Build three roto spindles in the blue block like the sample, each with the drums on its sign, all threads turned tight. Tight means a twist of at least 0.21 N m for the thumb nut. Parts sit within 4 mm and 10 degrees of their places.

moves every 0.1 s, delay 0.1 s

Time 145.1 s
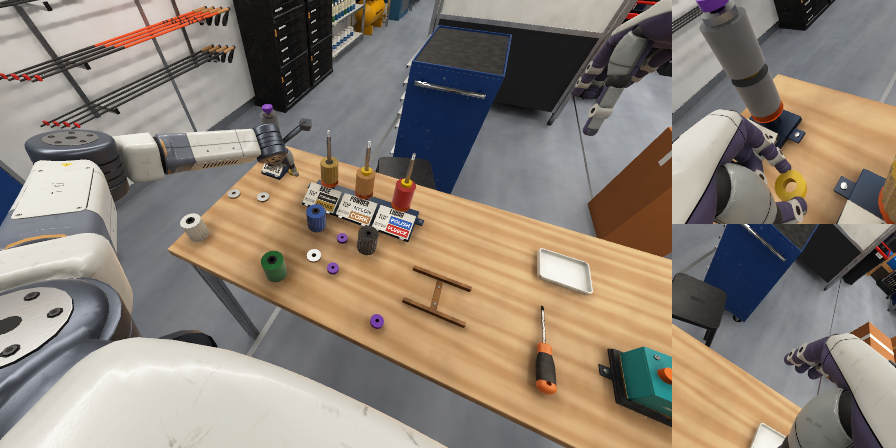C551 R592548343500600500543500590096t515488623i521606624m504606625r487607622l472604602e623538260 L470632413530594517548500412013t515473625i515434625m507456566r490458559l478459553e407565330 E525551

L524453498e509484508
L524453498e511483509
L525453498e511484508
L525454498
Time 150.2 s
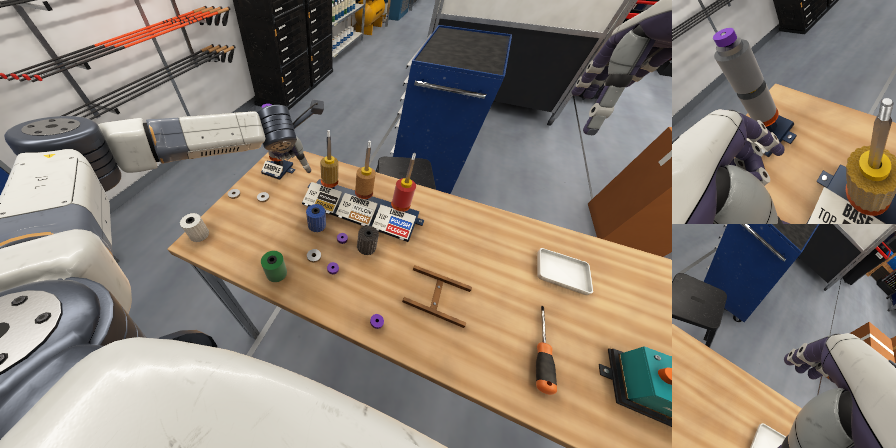C551 R592548343500600500543500590096t515488623i521606624m504606625r487607622l472604602e623538260 L474620404531593518549500413049t515497625i515410626m507456574r490460566l478461559e403561328 E525551

L449508476500499499500
L449508476500498499500
L449508476
L450508476500499499500
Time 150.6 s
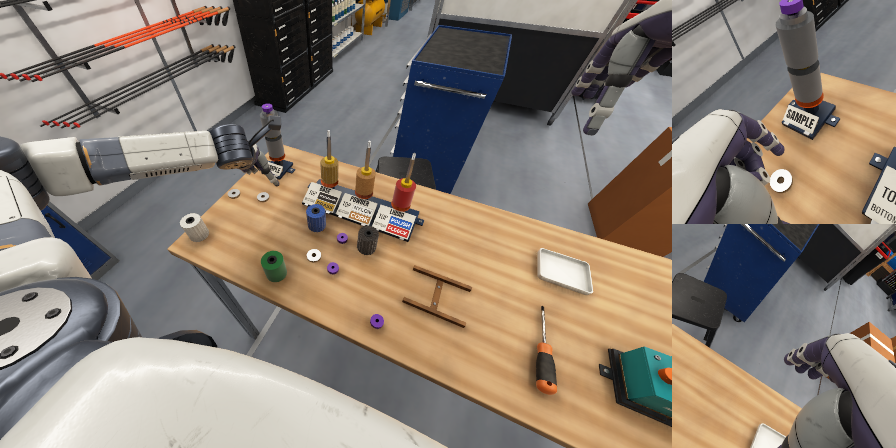C551 R592548343500600500543500590096t515488623i521606624m504606625r487607622l472604602e623538260 L452623394532593519552500414049t515497625i515410626m507456574r490460566l478461559e387558313 E525551

L449509476500499499500
L449508476501498499500
L449508475
L449508475500498499500e483487459
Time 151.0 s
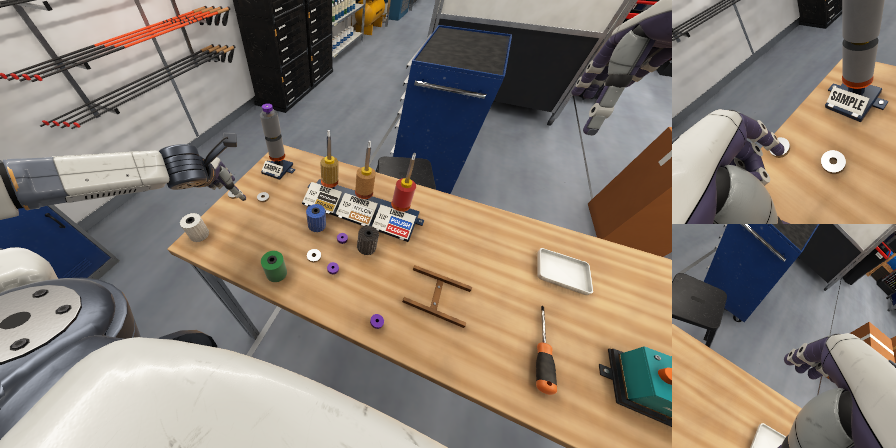C551 R592548343500600500543500590096t515488623i521606624m504606625r487607622l472604602e623538260 L431627384532592521554500416049t515497625i515410626m507456574r490460566l478461559e376552296 E525551

L449508476
L450508477501499499500
L449509476501498499500
L454509478
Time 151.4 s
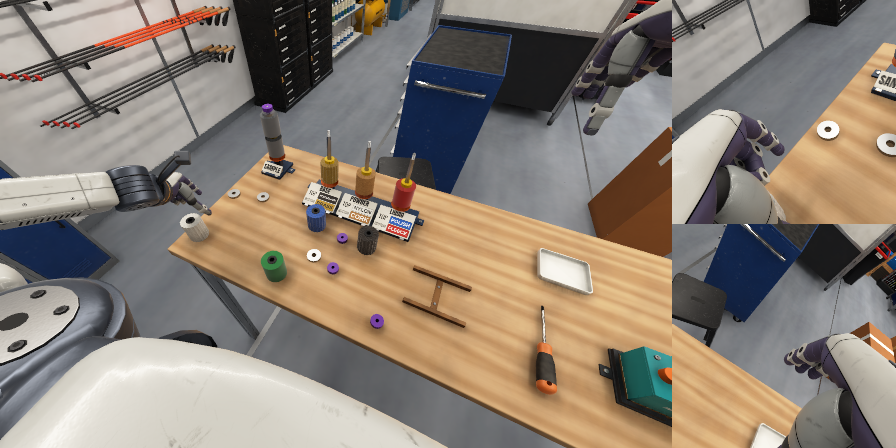C551 R592548343500600500543500590096t515488623i521606624m504606625r487607622l472604602e623538260 L412630375533592522555500417049t515497625i515410626m507456574r490460566l478461559e370547279 E525551

L464509483
L477508490500499500500
L491506496
L499504500
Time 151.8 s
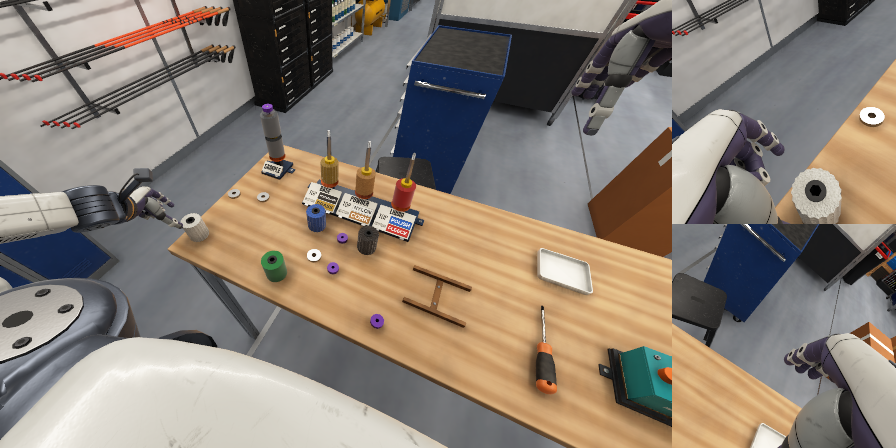C551 R592548343500600500543500590096t515488623i521606624m504606625r487607622l472604602e623538260 L393634366534591523557500418049t515497625i515410626m507456574r490460566l478461559e369543271 E525551

hold
hold
hold
L505509504
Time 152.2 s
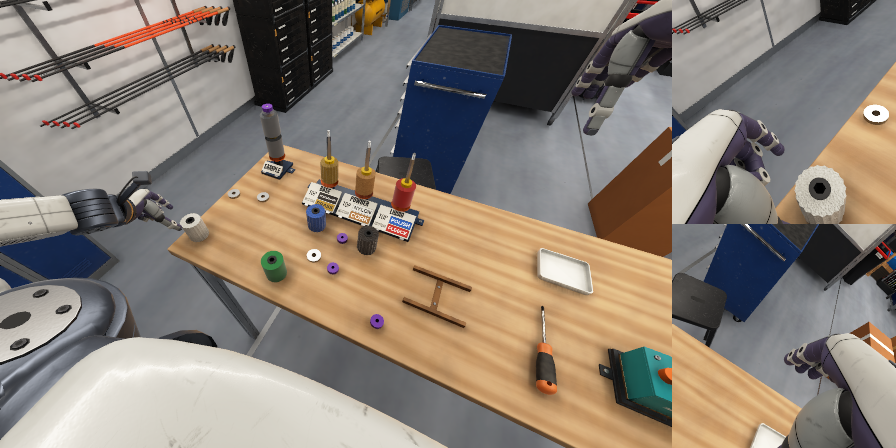C551 R592548343500600500543500590096t515488623i521606624m504606625r487607622l472604602e623538260 L393635366533591524557500418049t515497625i515410626m507456574r490460566l478461559e369544270 E525551

L510517507
L512522509
L511522509
L508517506
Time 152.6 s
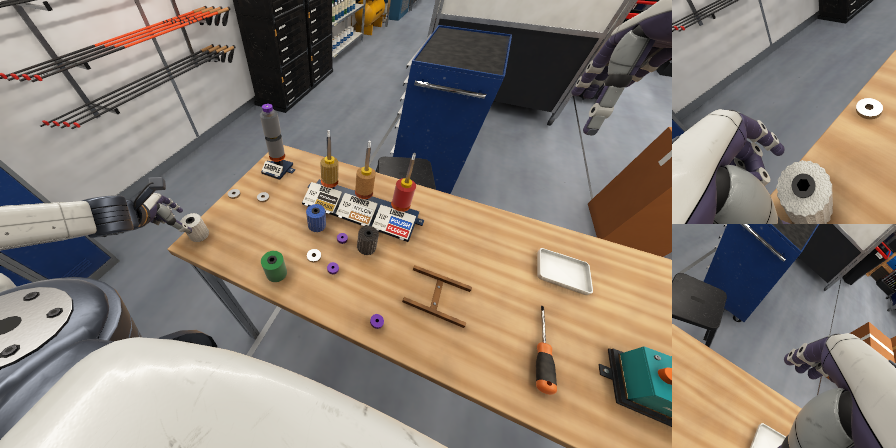C551 R592548343500600500543500590096t515488623i521606624m504606625r487607622l472604602e623538260 L397642369533591523557500418049t515497625i515410626m507456574r490460566l478461559e369548275 E525551

L505511503
L502505501
L501502500
hold
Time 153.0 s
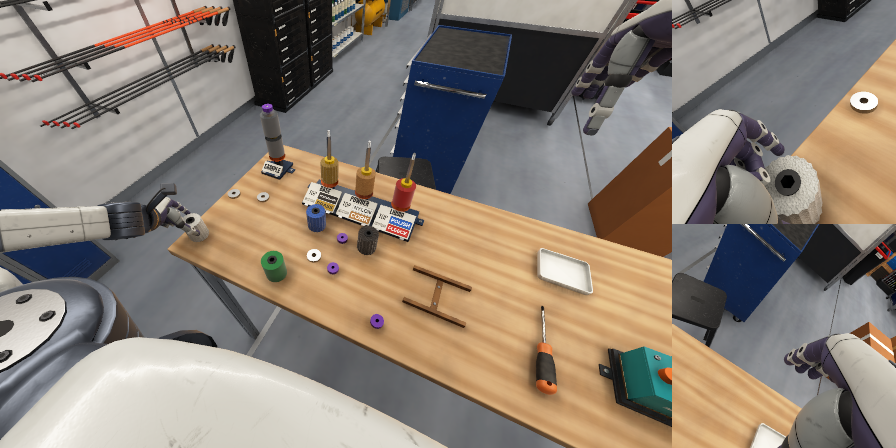C551 R592548343500600500543500590096t515488623i521606624m504606625r487607622l472604602e623538260 L399646370533591524557500418049t515497625i515410626m507456574r490460566l478461559e370551280 E525551

hold
Lt500496500i500504500
hold
Li500504500
Lt500497500i500504500
Lt500497500i500504500
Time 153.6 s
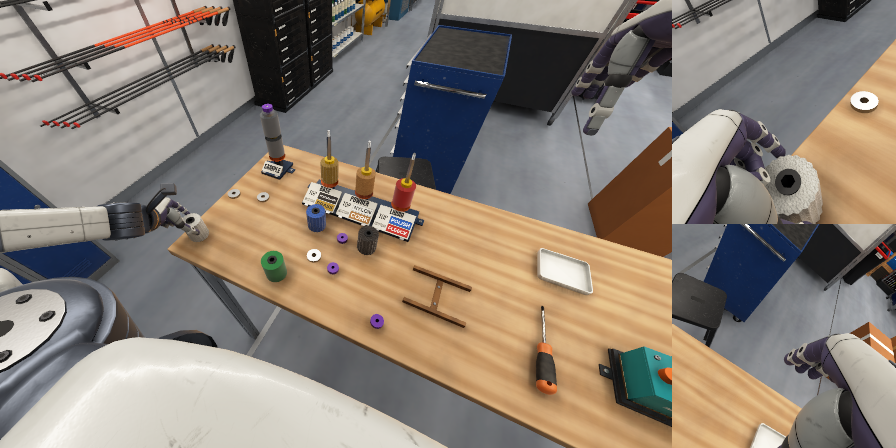C551 R592548343500600500543500590096t515488623i521606624m504606625r487607622l472604602e623538260 L399646370533591524557500418043t515493625i515414626m507456574r490460566l478461559e370551280 E525551

Lt500497500i500504500
Lt500497500i500505500
Lt500497500i500505500
Lt500497500i500505500
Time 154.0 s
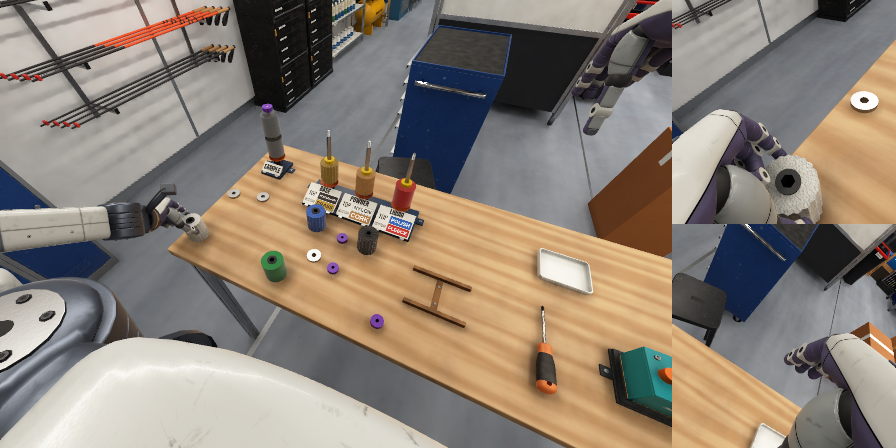C551 R592548343500600500543500590096t515488623i521606624m504606625r487607622l472604602e623538260 L399646370533591523557500418038t515490625i515419626m507456574r490460566l478461559e370551280 E525551

Lt500497500i500505500
Lt500498500i500503500
Lt501491499i501510498m500500498r500500498l501500499
Lt501483498i502516497m500500497r500500497l501500497
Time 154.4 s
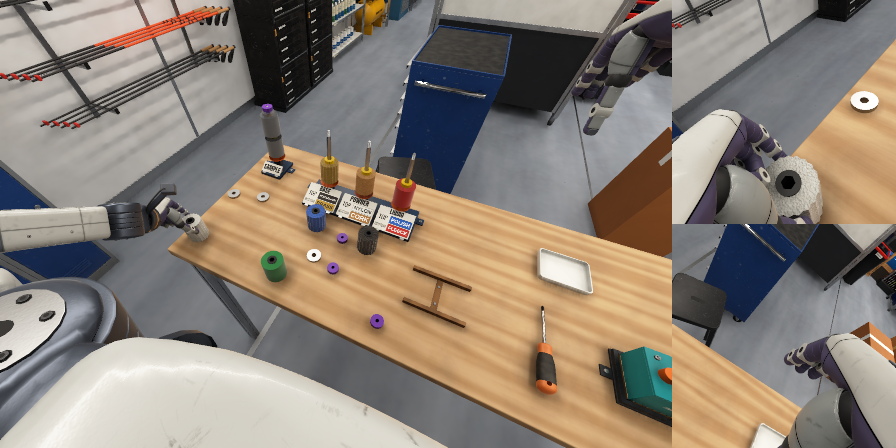C551 R592548343500600500543500590096t515488623i521606624m504606625r487607622l472604602e623538260 L399646370533591523557500418035t515489625i515422626m507456574r490460566l478461559e370551280 E525551

Lt501481497i502518496m500500497
L500499500t501479497i502519496m500500497r500500497
L500496500m500500497r500500497l500500498
L502492500m500500497l500500498
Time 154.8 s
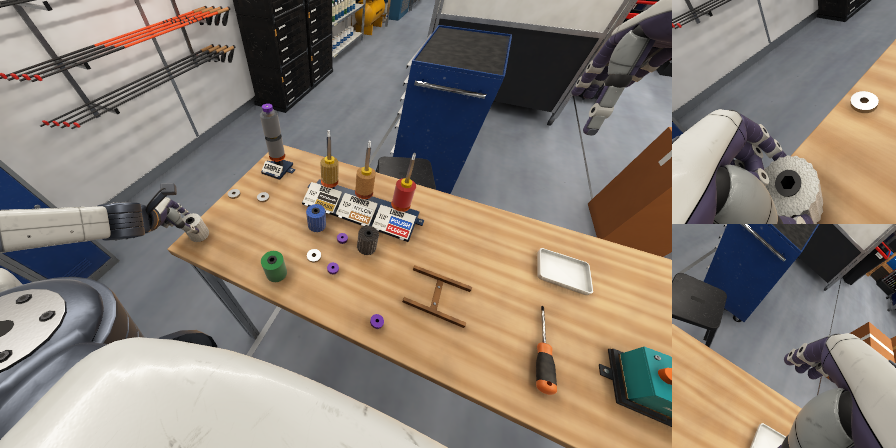C551 R592548343500600500543500590096t515488623i521606624m504606625r487607622l472604602e623538260 L399646370533591523557500418033t515488624i515424625m507456570r491460563l479461556e370551280 E525551

L508485502m500500497r500500497l500499498
L517479504
L530474507500501500500m500500497r499500497l500499498
L541473509
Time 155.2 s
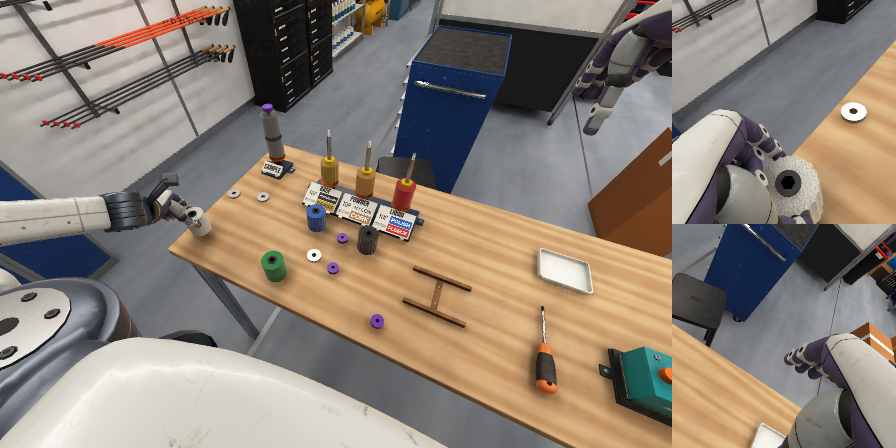C551 R592548343500600500543500590096t515488623i521606624m504606625r487607622l472604602e623538260 L404639371533591524557500418033t515488624i515424625m507456567r491460560l479460554e370549279 E525551

L548474511m500500497r500499498l500499498
L550475512
L550475512
L550474512500501500500m500499499r499499499l500499499
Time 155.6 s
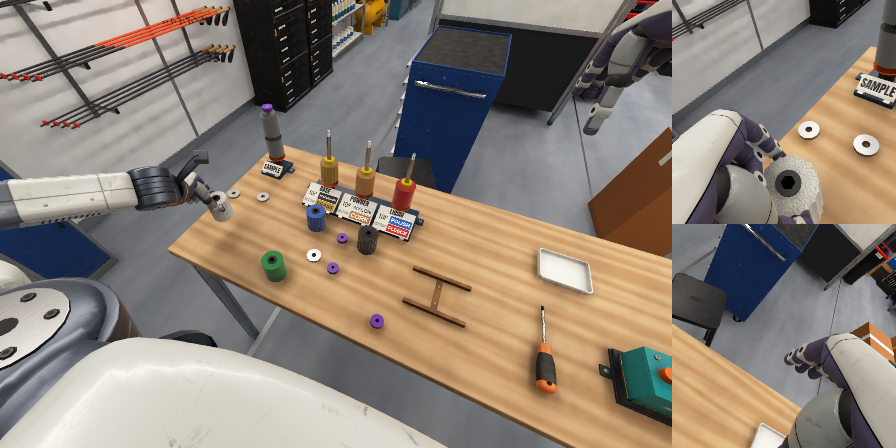C551 R592548343500600500543500590096t515488623i521606624m504606625r487607622l472604602e623538260 L424628376533591523557500418033t515488624i515424625m507456564r490459557l478459552e372550285 E525551

L550474512
L550475511
L549475511r500499499
L549474512
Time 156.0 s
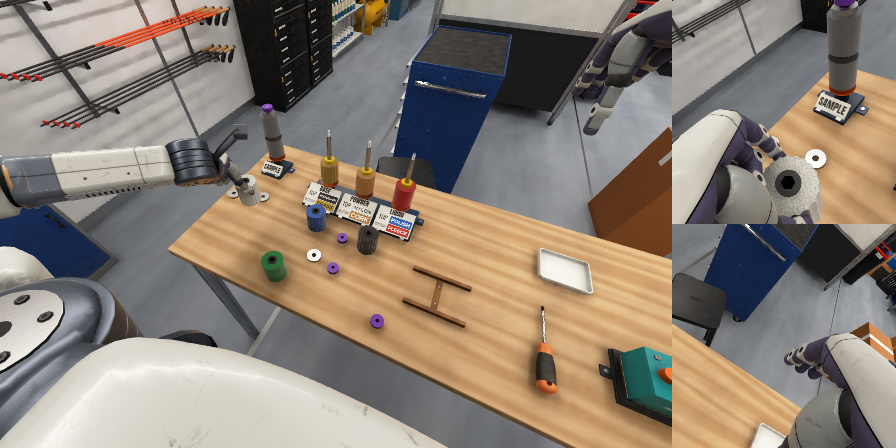C551 R592548343500600500543500590096t515488623i521606624m504606625r487607622l472604602e623538260 L445617381534591523556500417033t515488624i515424625m507455563r490458557l478458551e377553298 E525551

L549474512500501500500
L549475511e528499538
L550475511e532496538
L550474512e535494537
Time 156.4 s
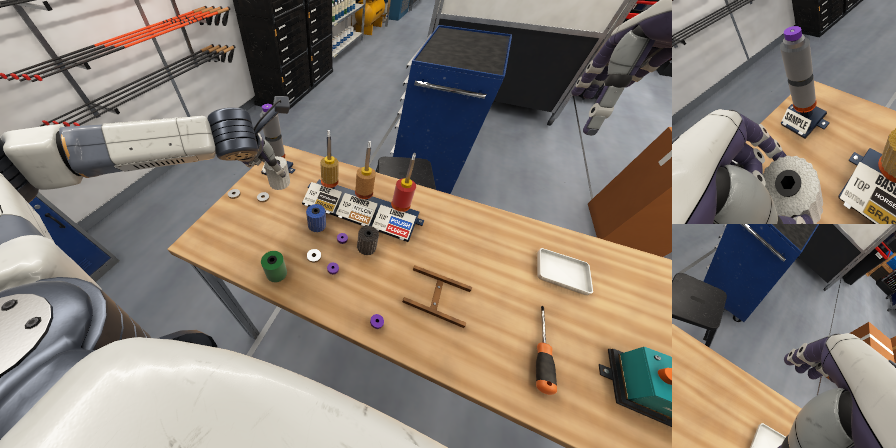C551 R592548343500600500543500590096t515488623i521606624m504606625r487607622l472604602e623538260 L466606386534591523555500417033t515488624i515424625m507455563r490458556l478458551e388555314 E525551

L550475512
L549475511500501500500
L550475511
L549474511
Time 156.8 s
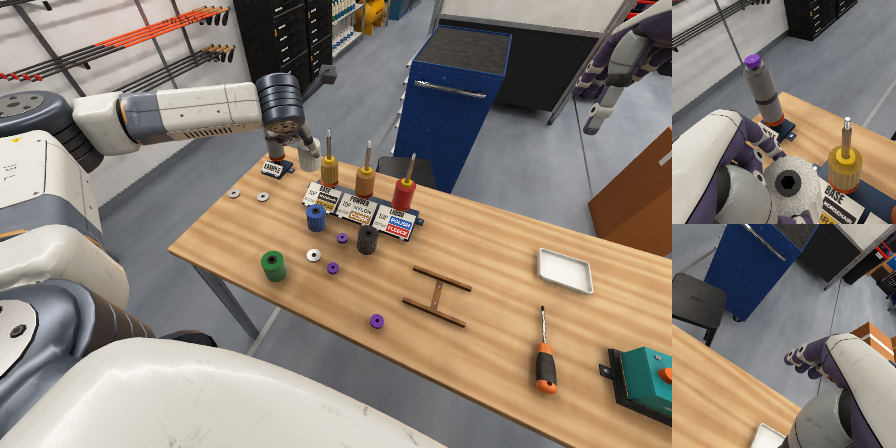C551 R592548343500600500543500590096t515488623i521606624m504606625r487607622l472604602e623538260 L487596390534591522555500416033t515488624i515424625m507455563r490458556l478458551e404552329 E525551

L549475511e546487523
L548475511
L542479510
L534484509500501500500
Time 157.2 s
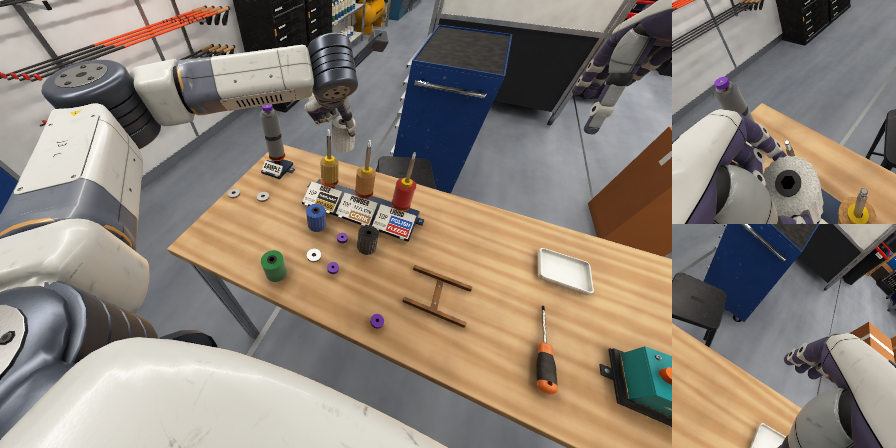C551 R592548343500600500543500590096t515488623i521606624m504606625r487607622l472604602e623538260 L508585395534592522554500416033t515488624i515424625m507455563r490458556l478458551e423547339 E525551

L521490507
L510496504
hold
L500500501
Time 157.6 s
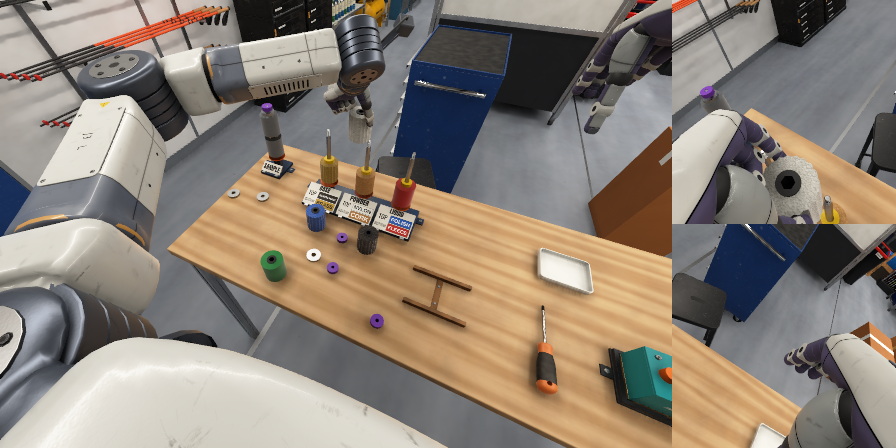C551 R592548343500600500543500590096t515488623i521606624m504606625r487607622l472604602e623538260 L516581398534592522554500416033t515488624i515424625m507455563r490458556l478458551e433545342 E525551

L500500500
hold
hold
hold
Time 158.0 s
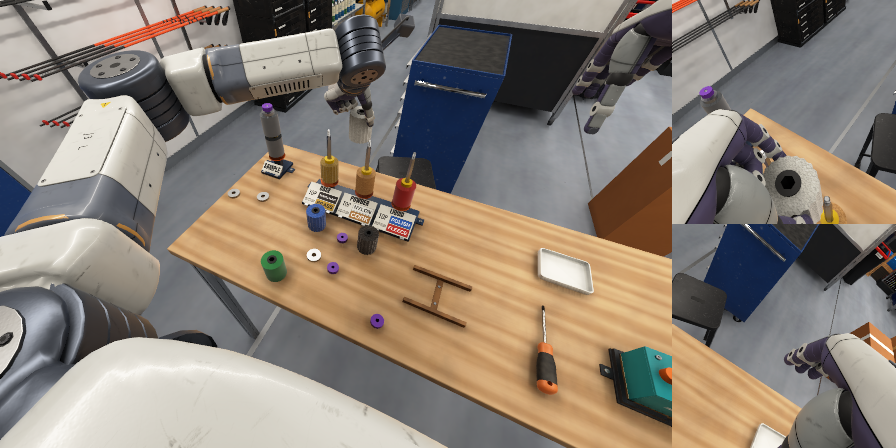C551 R592548343500600500543500590096t515488623i521606624m504606625r487607622l472604602e623538260 L516581398534591522554500416033t515488624i515424625m507455563r490458556l478458551e433546342 E525551

L505502503500499500500
L510505507500498500500
L515507511500497500500
L517508512500496500500
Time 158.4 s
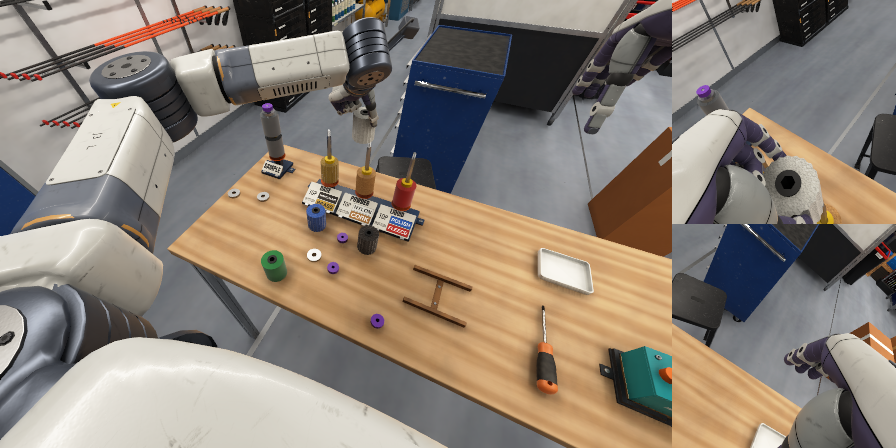C551 R592548343500600500543500590096t515488623i521606624m504606625r487607622l472604602e623538260 L519583400534591522555500417033t515488624i515424625m507455563r490458556l478458551e436546343 E525551

L513509509
L507509504
L501510501
L499512500e499503500
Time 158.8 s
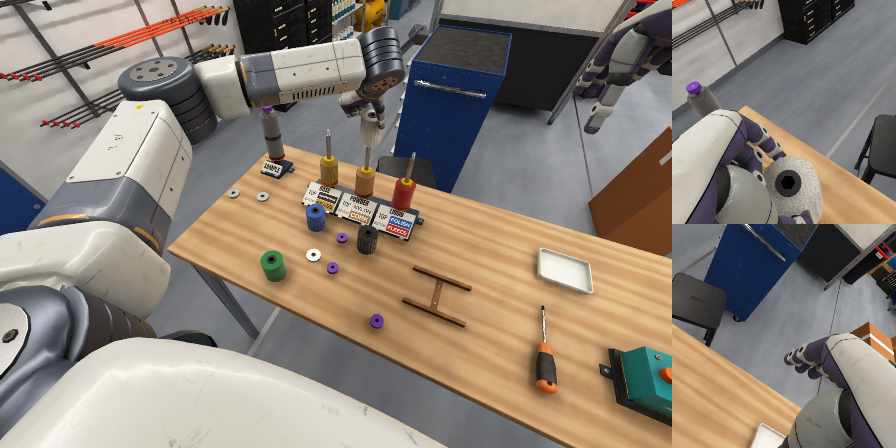C551 R592548343500600500543500590096t515488623i521606624m504606625r487607622l472604602e623538260 L523587403533592523558500418033t515488624i515424625m507455563r490458556l478458551e443548344 E525551

L499514500e499503500
L500517500
L501525500
L500531500
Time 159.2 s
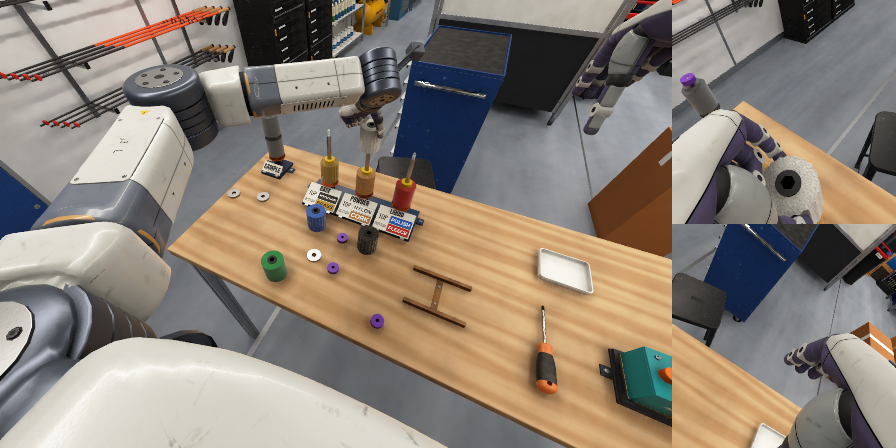C551 R592548343500600500543500590096t515488623i521606624m504606625r487607622l472604602e623538260 L523594403533591523558500418033t515488624i515424625m507455563r490458556l478458551e443550344 E525551

L500536500
L499536500e502513500
L500526500e500509499
L500513500
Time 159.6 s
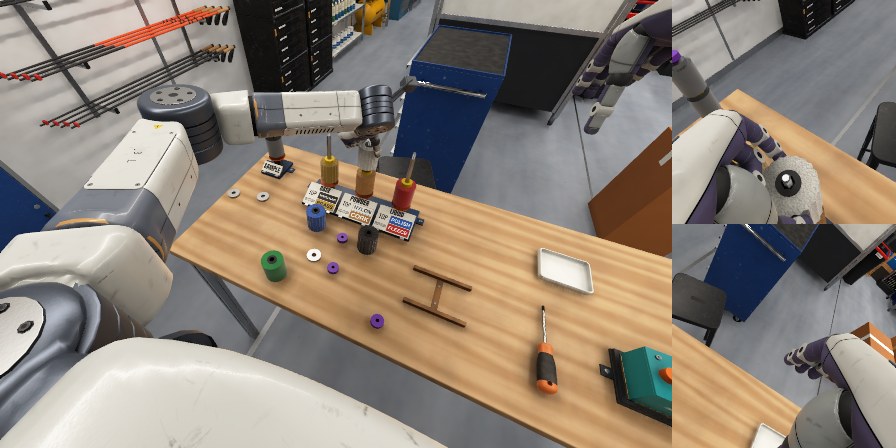C551 R592548343500600500543500590096t515488623i521606624m504606625r487607622l472604602e623538260 L523608403533592523558500418033t515488624i515424625m507455563r490458556l478458551e444556344 E525551

hold
hold
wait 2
L500500500t500485498i501514498
Lt500495500i500505500
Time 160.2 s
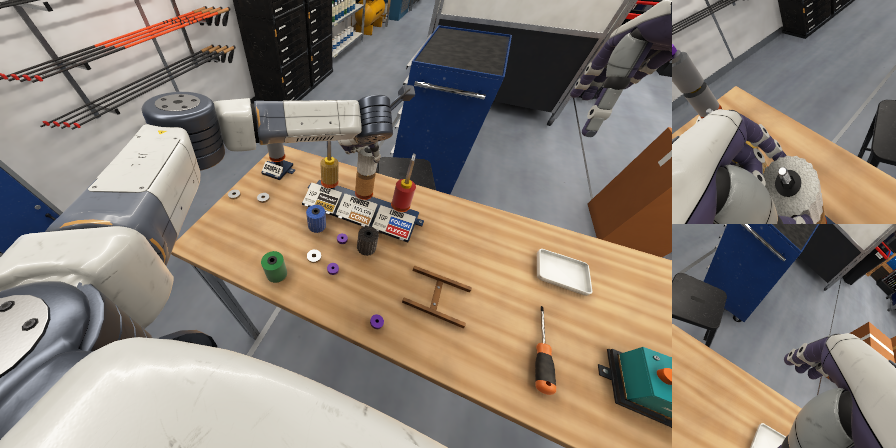C551 R592549343500600500543500590096t515488623i521606624m504606625r487607622l472604602e623538259 L523611403533591523558500418033t515488624i515424625m507455563r490458556l478458551e444559344 E525551

Lt500501500i500499500
Lt500503500i500497500
Lt500505500i500495500
Lt500511500i500487500m500501505r500500503l501502503
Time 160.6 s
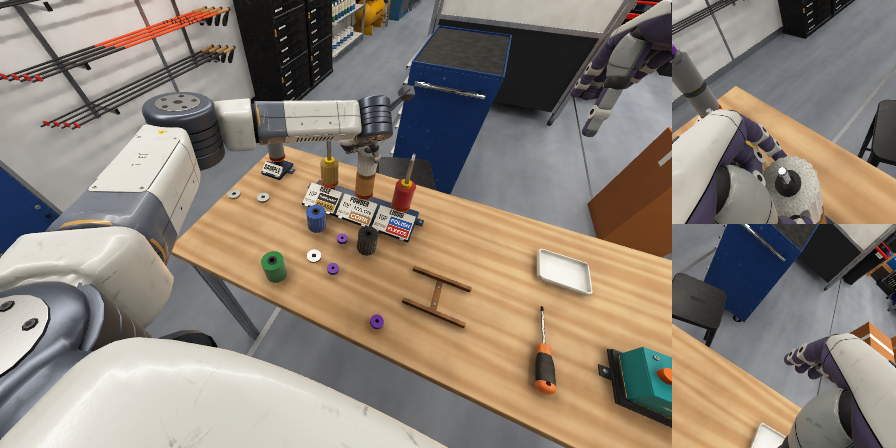C551 R592549343500600500543500590096t515488623i521606624m504606625r487607622l472604602e623538260 L523611403533591523558500418036t515490624i515421625m507455563r490458556l478458551e444559344 E525551

Lt500507500i500489500m500502507r500501504l500501503
Lt500503500i500493500m500501509r500502507l500501504
Li500499500r500500504l500501502
L500499500m499499504r500500504l501503504
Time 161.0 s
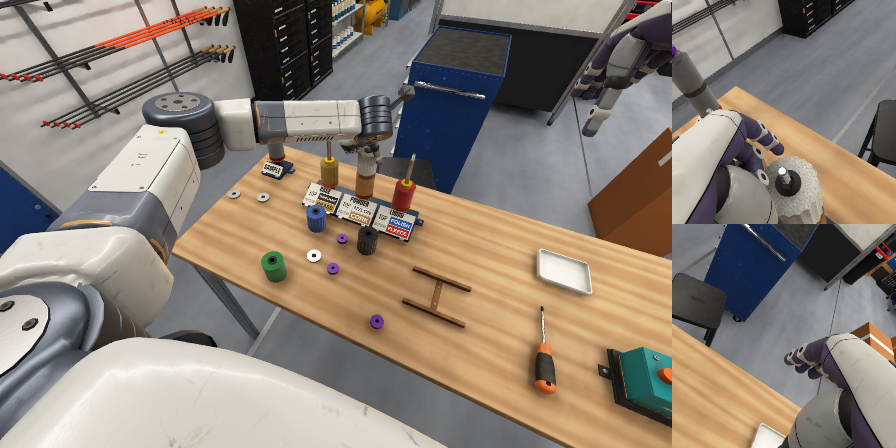C551 R592549343500600500543500590096t515488623i521606624m504606625r487607622l472604602e623538260 L523611403533591523558500418049t515497625i515409626m507457571r490459561l478459555e444559344 E525551

L498498499r500500502l501502503
L494494495m500500502r500500502l501501504
L488490491r500500502l500500502
L481488487
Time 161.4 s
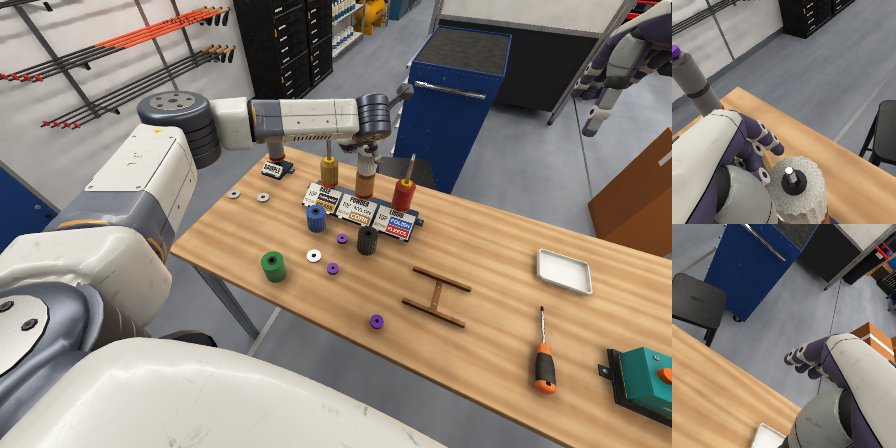C551 R592549343500600500543500590096t515488623i521606624m504606625r487607622l472604602e623538259 L522610402533591523558500418049t515497625i515410626m506456574r490459564l479462558e442559343 E525551

L476490484r500501501l500499500
L471501481e468496493
L468514479
L466524478
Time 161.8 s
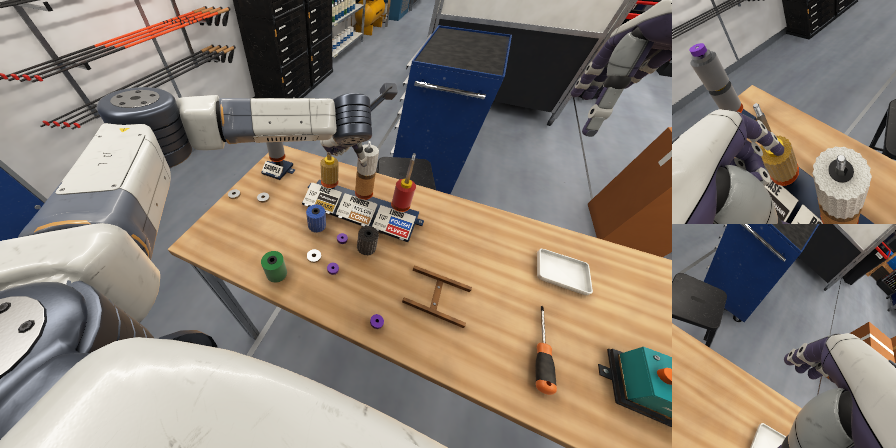C551 R592548343500600500543500590096t515488623i521606624m504606625r487607622l472604602e623538260 L510607395533591524558500418049t515497625i515410626m506457574r490460566l479461559e431556342 E525551

L464529477
L463531476
L463531476500501500500
L464531477e469506482
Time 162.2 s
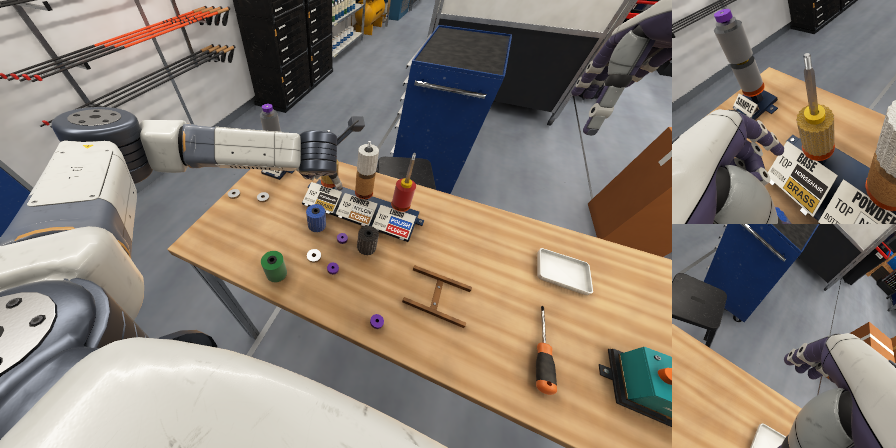C551 R592548343500600500543500590096t515488623i521606624m504606625r487607622l472604602e623538260 L495619384533591524558500418049t515497625i515410626m506457574r490460566l479461559e416561336 E525551

L465531477e472504482
L472527482
L481522488
L490516494
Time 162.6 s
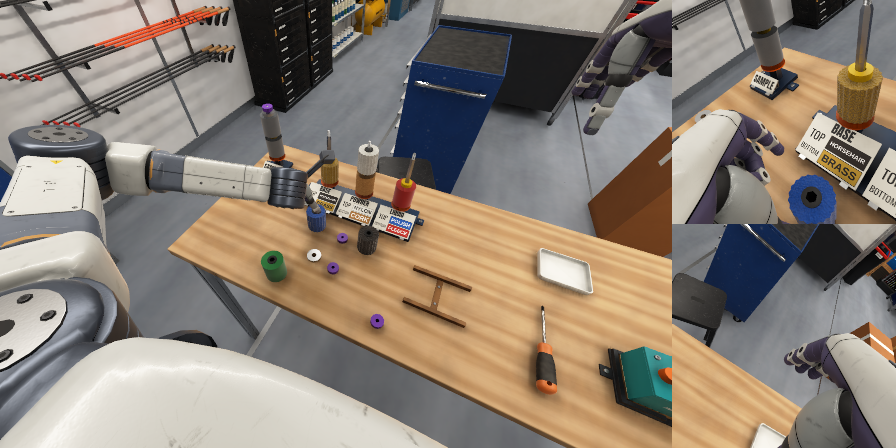C551 R592548343500600500543500590096t515488623i521606624m504606625r487607622l472604602e623538260 L482631376533591524557500418049t515497625i515410626m506457574r490460566l479461559e404563328 E525551

L497509498
hold
hold
hold
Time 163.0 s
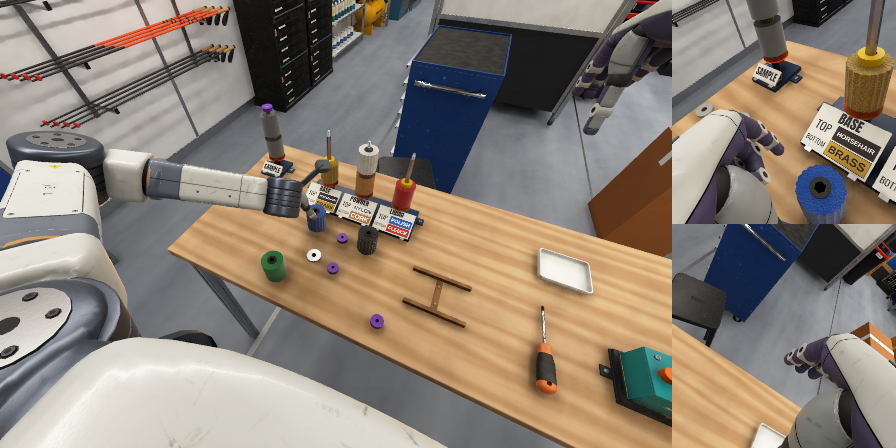C551 R592548343500600500543500590096t515488623i521606624m504606625r487607622l472604602e623538260 L480635375533591523557500418049t515497625i515410626m506457574r490460566l479461559e402564327 E525551

L505508504
L510517508
L513523509
L512522509
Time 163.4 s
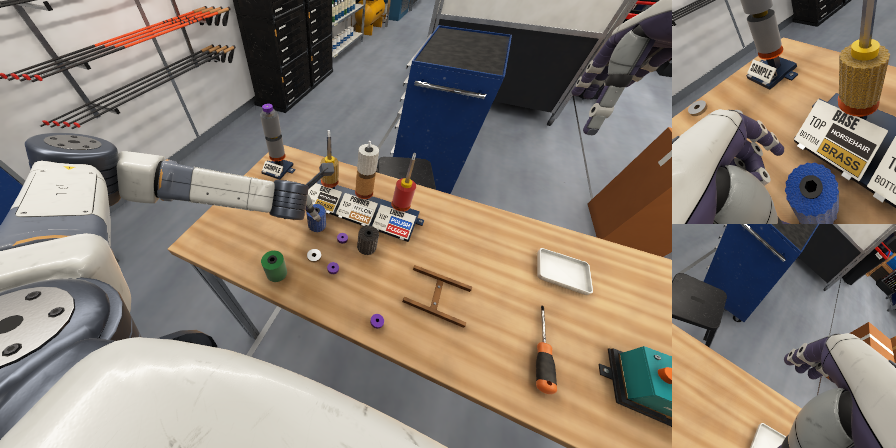C551 R592548343500600500543500590096t515488623i521606624m504606625r487607622l472604602e623538260 L483639377533591523557500418049t515497625i515410626m506457574r490460566l479461559e405566329 E525551

L509517506
L505511503
L501505501
L500502500
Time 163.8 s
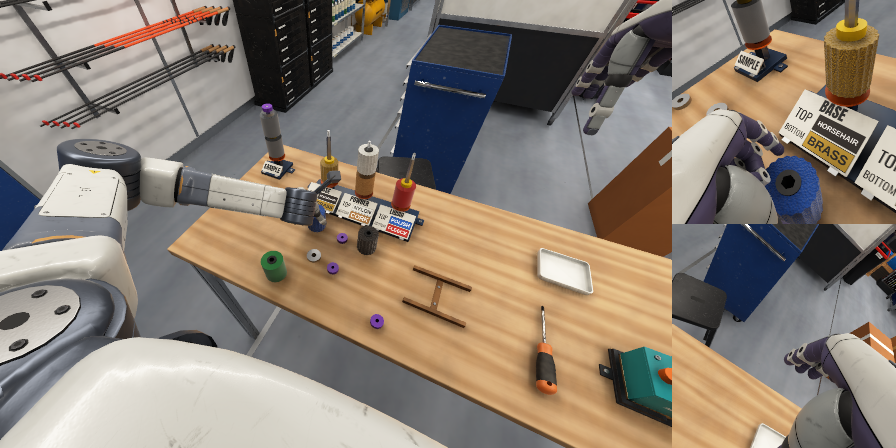C551 R592548343500600500543500590096t515488623i521606624m504606625r487607622l472604602e623538260 L486646379533591523557500418049t515497625i515410626m506457574r490460566l479461559e410570331 E525551

hold
hold
Lt500496500i500504500
hold
Lt500496500i500504500
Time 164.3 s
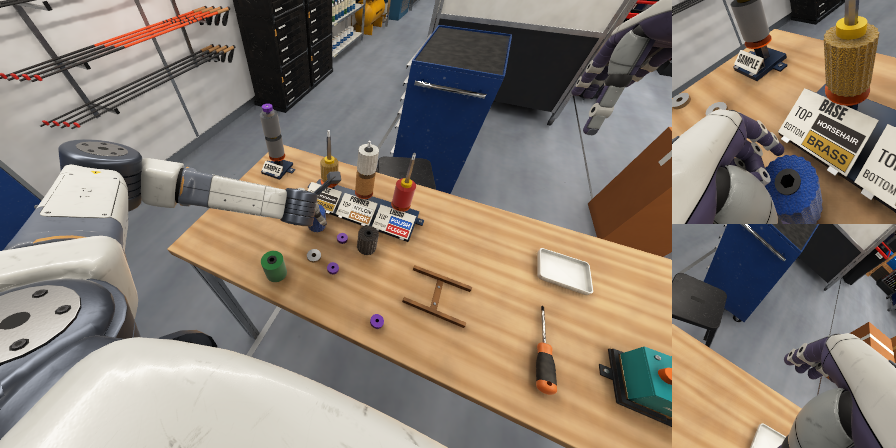C551 R592548343500600500543500590096t515488623i521606624m504606625r487607622l472604602e623538260 L486646379533591523557500418048t515496625i515411626m506457574r490460566l479461559e410571331 E525551

Lt500496500i500504500
Li500504500
Lt500497500i500504500
Lt500497500i500504500
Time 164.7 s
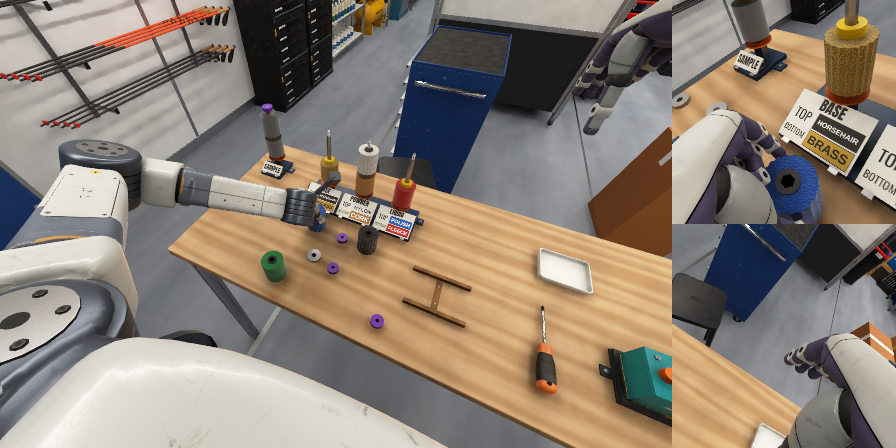C551 R592548343500600500543500590096t515488623i521606624m504606625r487607622l472604602e623538260 L486646379533591523557500418039t515491625i515417626m506457574r490460566l479461559e410571331 E525551

Lt500497500i500505500
Lt500497500i500505500
Lt500497500i500505500
Li500503500
Lt501490499i501510499m500500498r500500498l500500499
Lt502483498i502516497m500500497r500500497l501500497
Lt501481497i502518496m500500497
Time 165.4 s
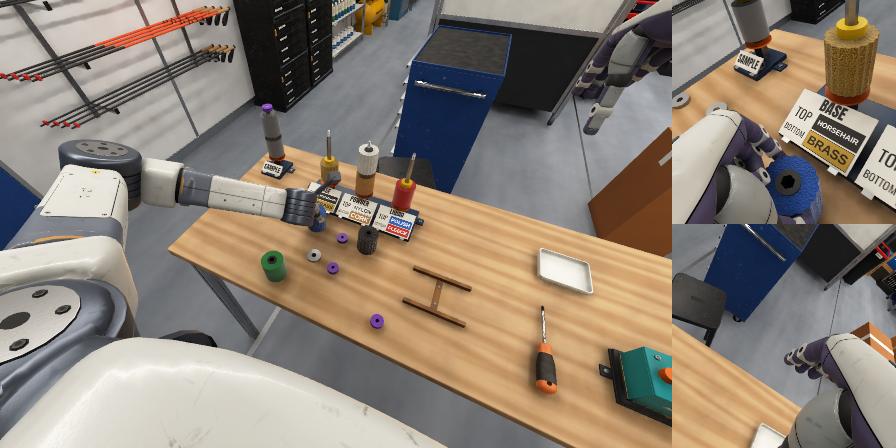C551 R592548343500600500543500590096t515488623i521606624m504606625r487607622l472604602e623538260 L486646379533591523557500418033t515487624i515422626m507457573r490460565l479461559e410571331 E525551

L500499500t501480497i502520496m500500497r500500497
L500496500m500500497r500500497l500500498
L501492500m500500497l500500498e498493501
L506483501500501500500t502480497m500500497r500500497l500500498e500489503
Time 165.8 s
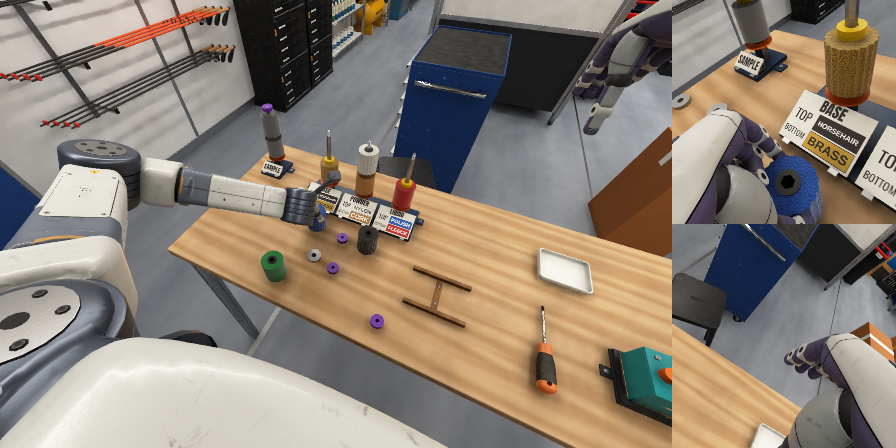C551 R592548343500600500543500590096t515488623i521606624m504606625r487607622l472604602e623538260 L486646379533591523557500418032t515487624i515423625m507456570r490460562l479461556e410570331 E525551

L512473502500502500500m500500497l500499498
L522465503500504500500m500500497r500499497l500499498
L530462504500505500500
L535460505500506500500m500500497r500499498l500499498
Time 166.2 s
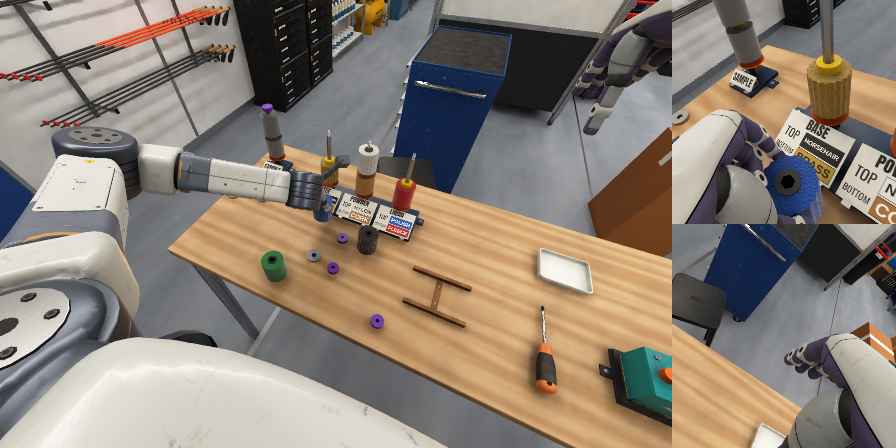C551 R592548343500600500543500590096t515488623i521606624m504606625r487607622l472604602e623538260 L493633380534591522554500416032t515487624i515423625m507456566r490460558l479460553e412566332 E525551

L536460505500506500500e522484513
L536459506500506500500
L536459506500506500500m500499499r499499499l500499499
L536460505500506500500
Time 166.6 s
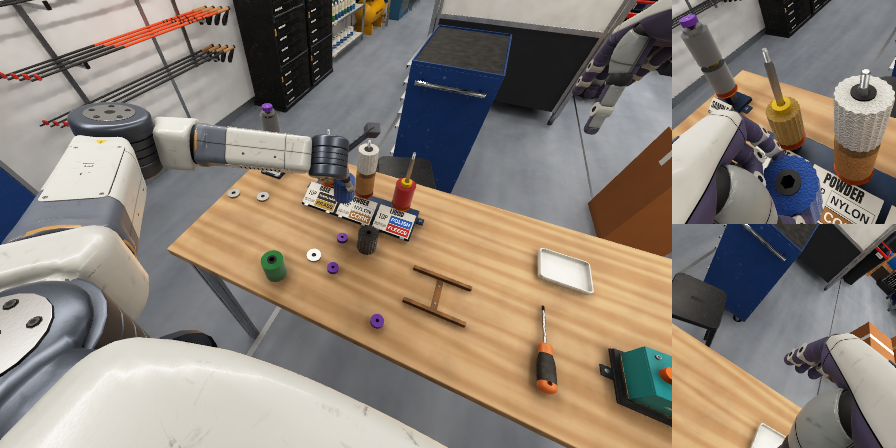C551 R592548343500600500543500590096t515488623i521606624m504606625r487607622l472604602e623538260 L508616382536591519546500411032t515487624i515423625m507456563r490459557l478459551e420560338 E525551

L536460505500506500500
L536460505500506499500r500498499e527481509
L536459506500506499500
L536460505500506500500
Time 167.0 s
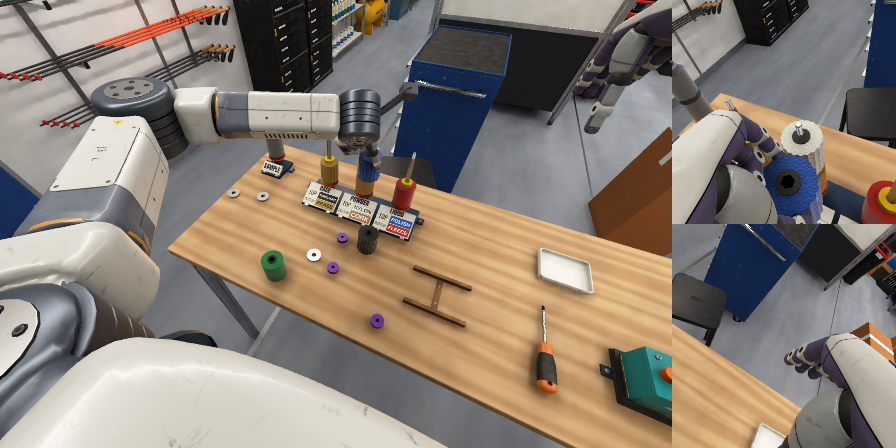C551 R592548343500600500543500590096t515488623i521606624m504606625r487607622l472604602e623538260 L524598384538591515538500408033t515487624i515423625m507455563r490457556l478458551e431553342 E525551

L535461505500506500500
L532467505501505500500
L526475505501503500500
L517487503500502500500e517491501
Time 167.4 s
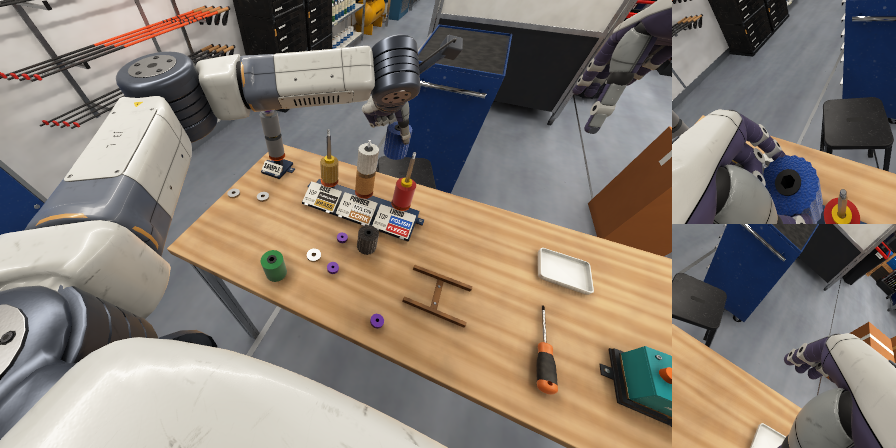C551 R592548343500600500543500590096t515488623i521606624m504606625r487607622l472604602e623538260 L538583387539591513531500405033t515487624i515423625m507455563r490457556l478458551e443546344 E525551

L509495502
L503499501
hold
hold
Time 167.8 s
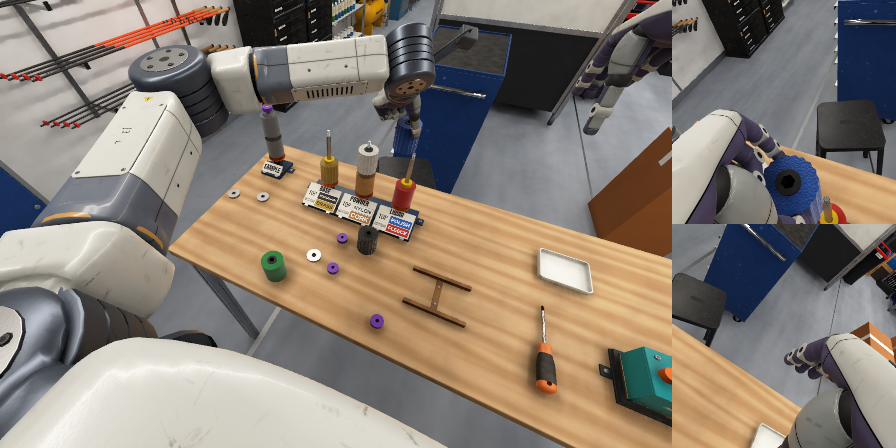C551 R592548343500600500543500590096t515488623i521606624m504606625r487607622l472604602e623538260 L542582387539591512529500404033t515487624i515423625m507455563r490457556l478458551e448545344 E525551

hold
L505502502
L511505504500501500500
L517508505
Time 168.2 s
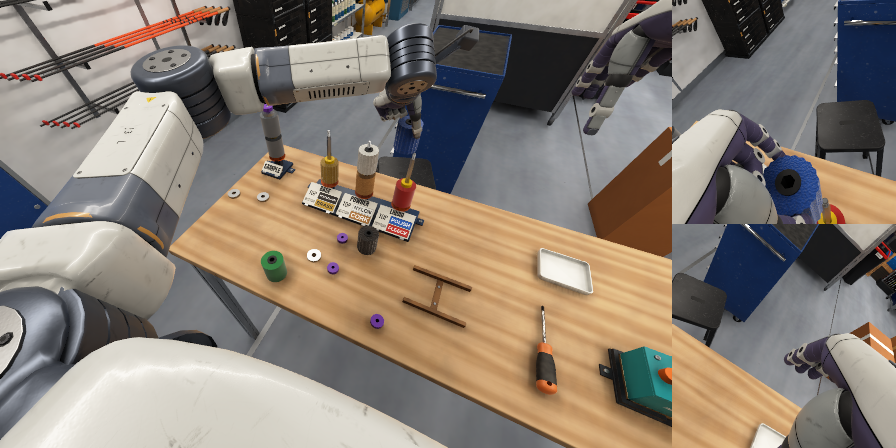C551 R592548343500600500543500590096t515488623i521606624m504606625r487607622l472604602e623538260 L543582388539591512529500404033t515487624i515423625m507455563r490457556l478458551e449545344 E525551

L520509506500501500500
L515509505
L508509502
L502510500
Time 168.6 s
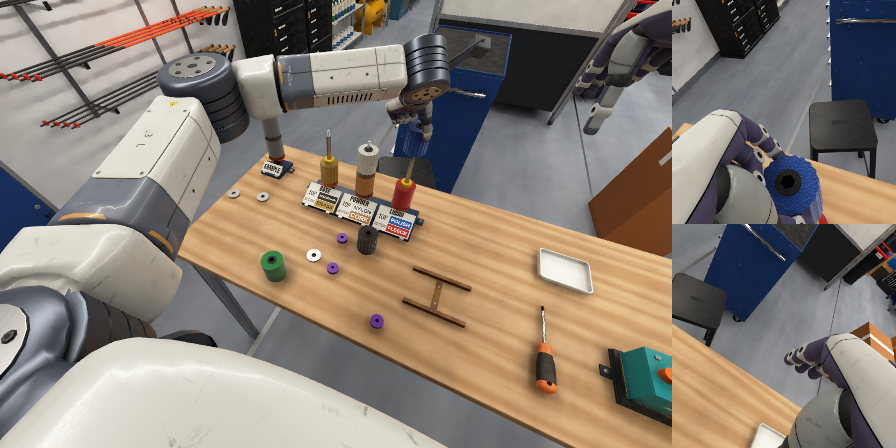C551 R592548343500600500543500590096t515488623i521606624m504606625r487607622l472604602e623538260 L550586390539592511528500404033t515487624i515423625m507455563r490457556l478458551e456547344 E525551

L499512500
L499514501
L500517501
L501524500e499508500
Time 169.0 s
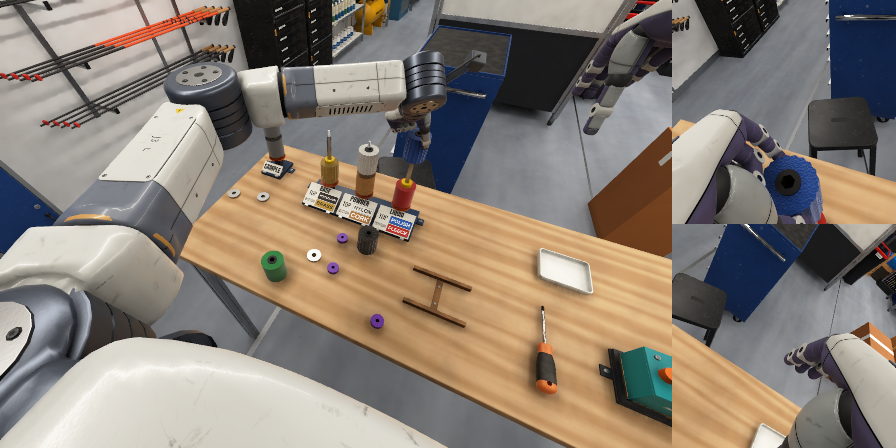C551 R592548343500600500543500590096t515488623i521606624m504606625r487607622l472604602e623538260 L550592390539591511528500404033t515487624i515423625m507455563r490457556l478458551e457550344 E525551

L500531500e501512500
L500537499e501515500
L500536500
L500525500
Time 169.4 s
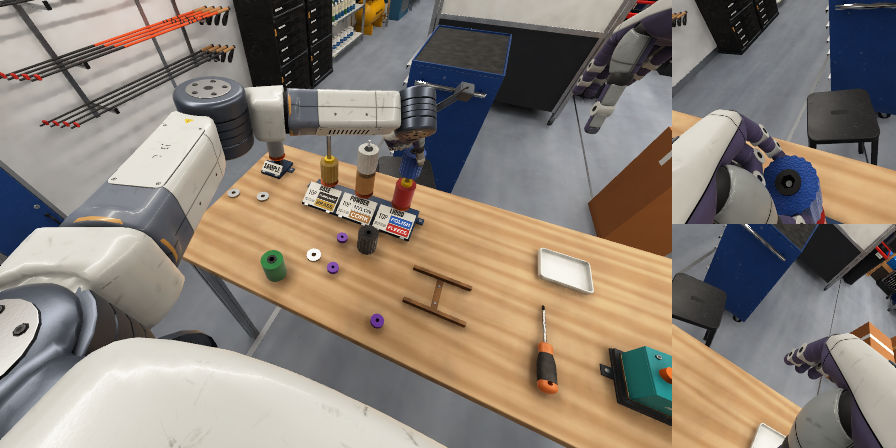C551 R592547343500600500543500590096t515488623i521606624m504606625r487607622l472604602e623537260 L550604390539591511528500404033t515487624i515423625m507455563r490457556l478458551e457553344 E525551

L500513500
hold
hold
hold
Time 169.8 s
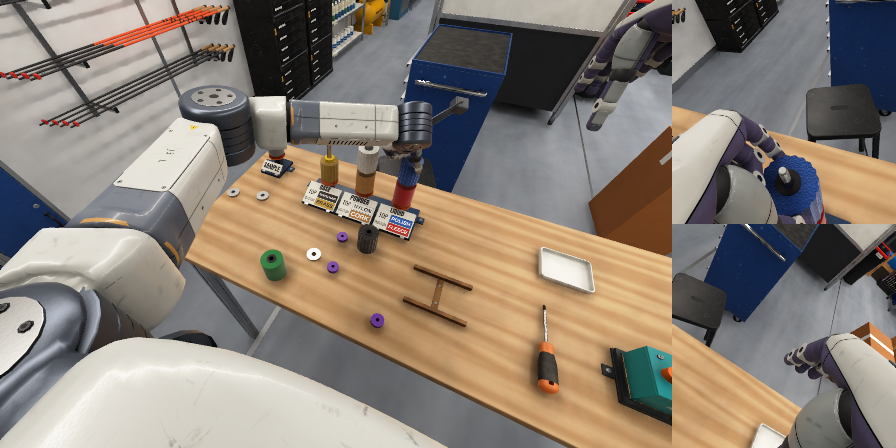C551 R592547343500600500543500590096t515488623i521606624m504606625r487607622l472604602e623537260 L550609390539591511528500404033t515487624i515423625m507455563r490457556l478458551e457557344 E525551

hold
L500500500t501485498i502515498
Lt500495500i500505500
Lt500501500i500499500
Lt500503500i500497500
